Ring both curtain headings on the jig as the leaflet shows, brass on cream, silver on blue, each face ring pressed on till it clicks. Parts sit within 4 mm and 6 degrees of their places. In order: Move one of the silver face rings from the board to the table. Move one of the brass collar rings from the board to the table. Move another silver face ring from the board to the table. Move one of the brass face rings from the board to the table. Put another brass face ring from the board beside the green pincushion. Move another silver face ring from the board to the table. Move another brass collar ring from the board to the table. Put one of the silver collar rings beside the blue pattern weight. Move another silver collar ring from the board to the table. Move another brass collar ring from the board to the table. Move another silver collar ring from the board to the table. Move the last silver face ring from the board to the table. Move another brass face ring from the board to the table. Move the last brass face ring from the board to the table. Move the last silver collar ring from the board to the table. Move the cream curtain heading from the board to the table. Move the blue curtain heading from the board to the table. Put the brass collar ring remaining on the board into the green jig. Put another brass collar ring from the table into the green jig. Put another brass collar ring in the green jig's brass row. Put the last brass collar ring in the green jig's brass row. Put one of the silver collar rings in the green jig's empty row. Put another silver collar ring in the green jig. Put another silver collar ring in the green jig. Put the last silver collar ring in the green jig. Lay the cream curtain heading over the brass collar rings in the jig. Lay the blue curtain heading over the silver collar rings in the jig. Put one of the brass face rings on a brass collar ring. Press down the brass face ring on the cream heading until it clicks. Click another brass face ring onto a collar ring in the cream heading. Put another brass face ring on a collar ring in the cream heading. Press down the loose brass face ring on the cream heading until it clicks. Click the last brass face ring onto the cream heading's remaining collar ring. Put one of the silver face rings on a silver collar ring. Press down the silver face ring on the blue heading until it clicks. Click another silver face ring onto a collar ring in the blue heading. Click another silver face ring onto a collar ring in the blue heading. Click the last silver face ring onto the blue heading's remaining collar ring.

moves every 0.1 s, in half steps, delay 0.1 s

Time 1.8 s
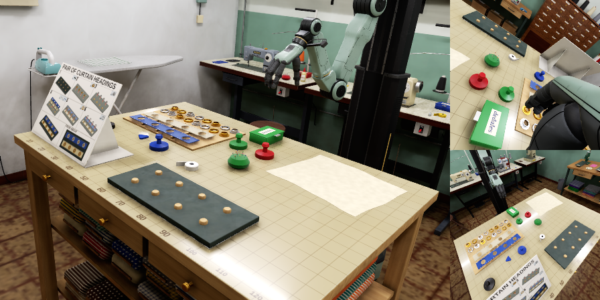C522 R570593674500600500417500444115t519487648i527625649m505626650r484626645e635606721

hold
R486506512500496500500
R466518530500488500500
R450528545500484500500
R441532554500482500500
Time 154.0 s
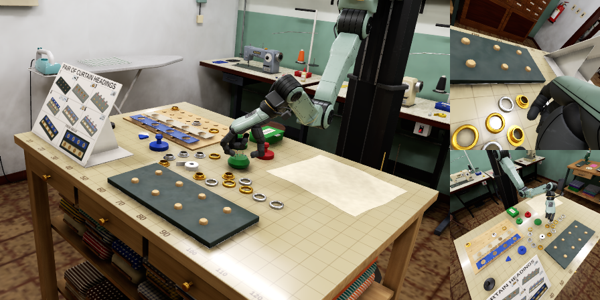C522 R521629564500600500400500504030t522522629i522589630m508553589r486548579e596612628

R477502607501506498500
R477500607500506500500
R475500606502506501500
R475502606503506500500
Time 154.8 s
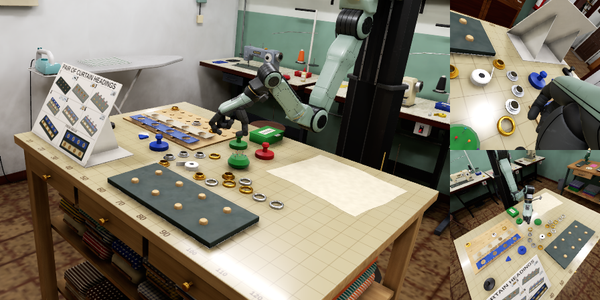C522 R511629608500600500401500512030t522522629i522590630m508553589r486548579e598622652

R476500604502506501500
R476500604502506501500
R476500604502506501500
R476502604503506500500
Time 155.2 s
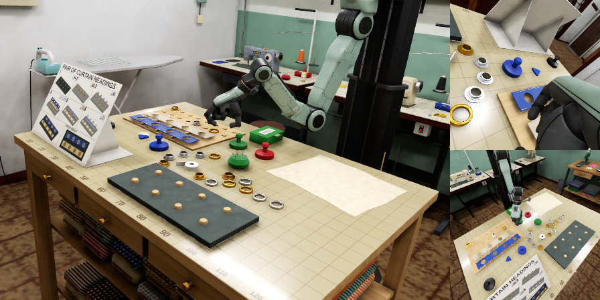C522 R505630634500600500401500517030t522522629i522590630m508553589r486548579e598625662

R476506601500506500500
R477518600500506500500
R479530596
R483536581502504501500
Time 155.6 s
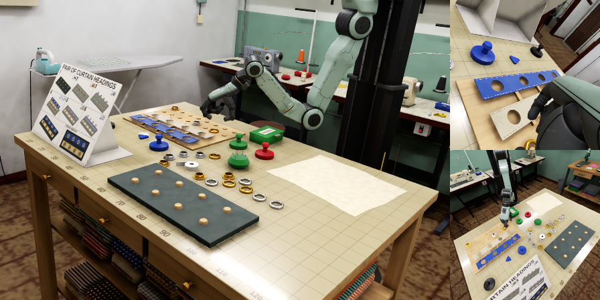C522 R501632654501600499402501520030t522522629i522590630m508553589r486548579e599626670

R486532559502504501500
R493520530
R499506509502502501500
R500500500
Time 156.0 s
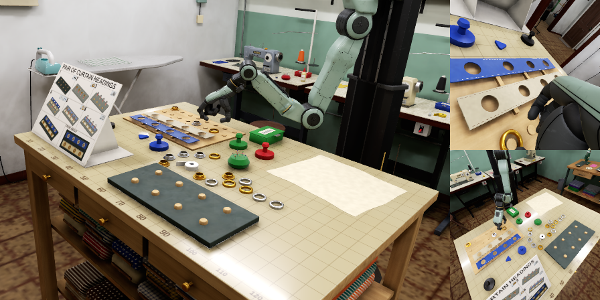C522 R498638665501600500402501522030t522522629i522590630m508553589r486548579e601626672

hold
R501504498
R501526498
R500548500
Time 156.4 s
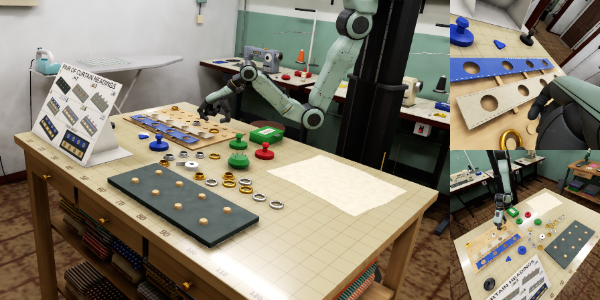C522 R498639665500600500403500522030t522522629i522590630m508553589r486548579e602627672

R500552500
R500542500
R500522500
hold
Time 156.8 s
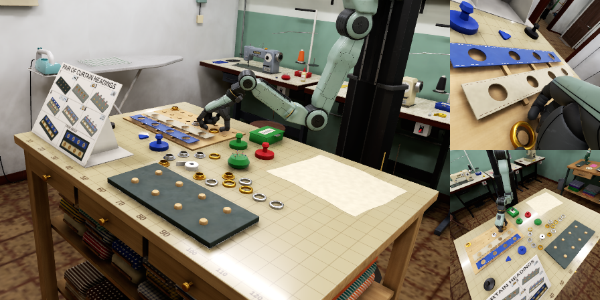C522 R498649665500600500403500522030t522522629i522590630m508553589r486548579e606628673

hold
Rt500503500i500496501
Rt500505500i501495501
hold
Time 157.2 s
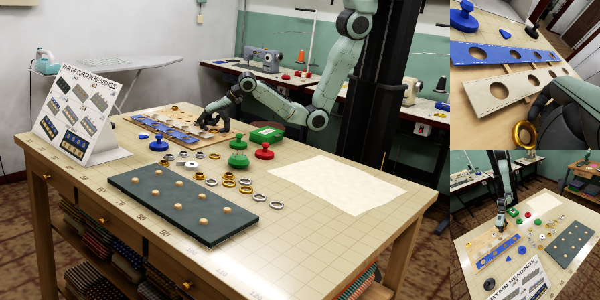C522 R498649665500600500403500522025t522526629i522586631m508553589r486548579e606628673

Rt500504500i501495500
R501504498t500503500i500495500
Rt500499499i500499499
Rt500501499i500498499m500500499r500500498
Rt500502499i500497499m500500496r500500496
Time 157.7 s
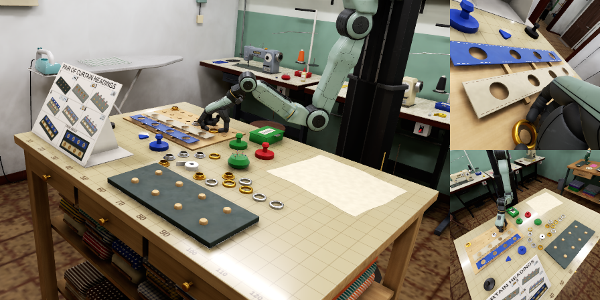C522 R498649665500600500403500522023t522527629i523584630m508553588r486548578e606628673

Rt500504499
Ri501496499m500500496r500500496
R500502500t501503499m500500496r500500497
Rm500500496r500501497
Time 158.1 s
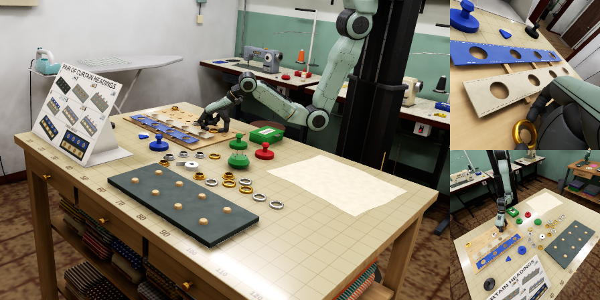C522 R499649665500600500403500522022t522528628i523584630m508553584r486548574e606628673

Rm500500496r500501497
R500482500
R500444500m500501497r500501497
R498418489500494500500
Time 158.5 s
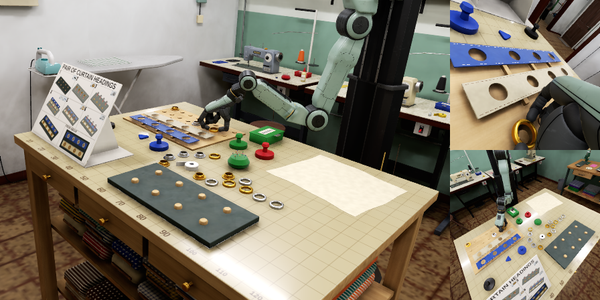C522 R499644665500600500403500522022t523528629i523584630m508553579r486550571e604627673

R501412468500486500500
R502430447500476500500
R500464428501468498500
R500488418501464498500
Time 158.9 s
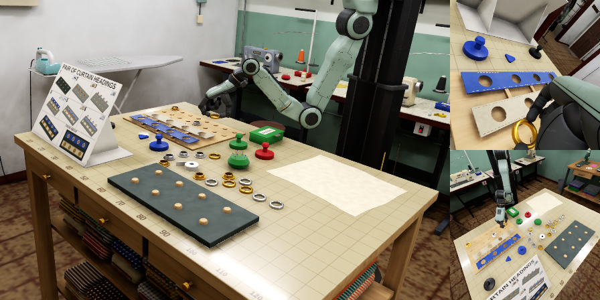C522 R499630654500600501400500505022t523528629i523584630m508554578r486550569e596625669

R501498417498462499500
R501500417497462500500
R501500417499462502500
R501500417500462500500
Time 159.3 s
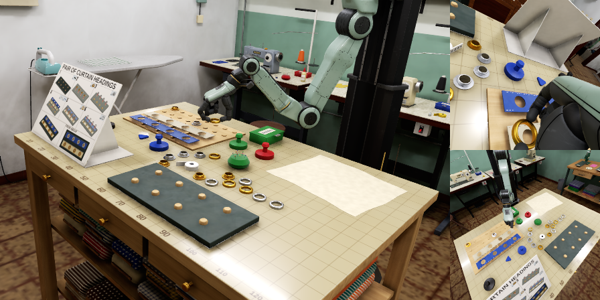C522 R499630635500600501403500476022t523528629i523584630m508554578r486550569e594623666

R501500417498464499500
R501500417497464500500
R501500417497462500500
R501498417497462500500
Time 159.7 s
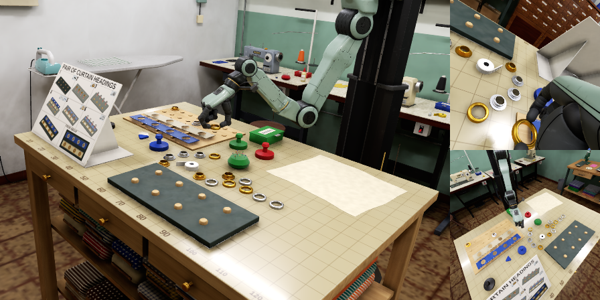C522 R499630617500600501414500450022t523528629i523584630m508554578r486550569e589621661

R501500417498462499500
R501500417498462499500
R501498417497464500500
R501498417497464500500
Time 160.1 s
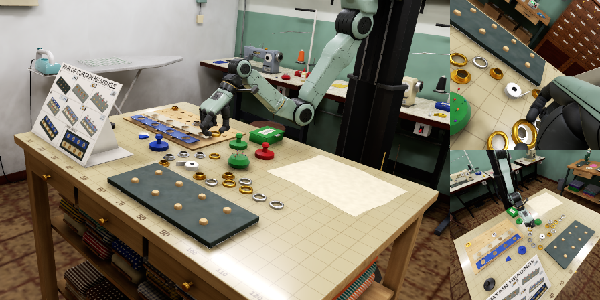C522 R500630598500600501432501427022t523528629i523584630m508554578r486550569e583616654

R501500417499462502500
R500500418499462502500
R501500417497464500500
R500504418497464500500
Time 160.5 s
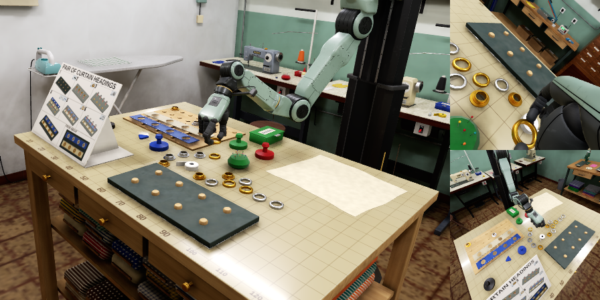C522 R500630580500600501455501411022t523528629i523584630m508554578r486550569e577610646

R500512421498464499500
R499530437497472500500
R499556467497486500500
R500570490
